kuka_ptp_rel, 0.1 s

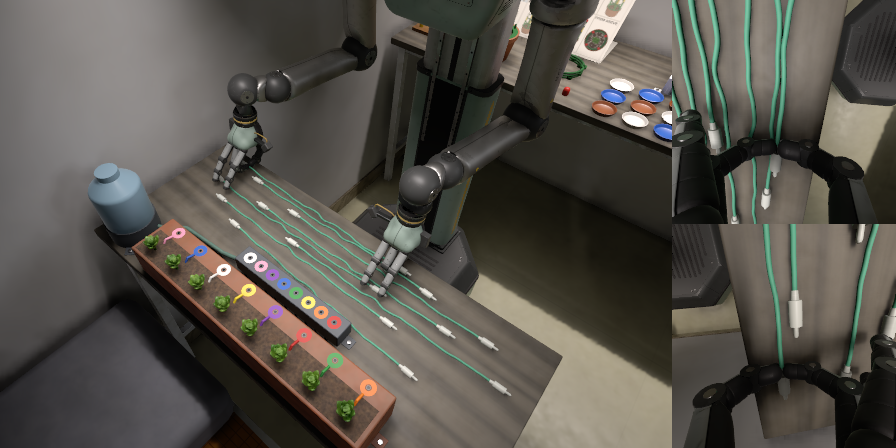R joints -9 -2 8 108 21 -91 -29, 424 -310 8, 13 -1 -99, 99 0 13, 0, tips 0 -11 128, 23 95 135, 0 6 130, -23 93 137. L joints -10 3 -10 109 2 -90 7, 427 188 7, 14 0 -99, -99 2 -14, 0, tips 0 3 128, 23 -93 137, 0 -15 129, -23 -91 138. Torso joints 809. Base. Camera 971 460 855, -49 -41 -76, -64 77 0

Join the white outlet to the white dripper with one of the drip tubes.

R: PTP_REL {A1 -0.08, A2 0.51, A3 -0.60, A4 0.83, A5 0.14, A6 -0.87, A7 0.60}
R: SET_thumb({thumb_x 0.0, thumb_y -2.1, thumb_z 1.3})
R: SET_index({index_x 0.0, index_y 2.9, index_z -1.6})
R: SET_middle({middle_x 0.0, middle_y 1.7, middle_z 2.1})
R: SET_ring({ring_x 0.0, ring_y 1.5, ring_z -0.4})
L: PTP_REL {A1 0.25, A2 0.14, A3 -0.42, A4 0.68, A5 0.09, A6 -0.91, A7 0.36}
L: GRIP(0.0)
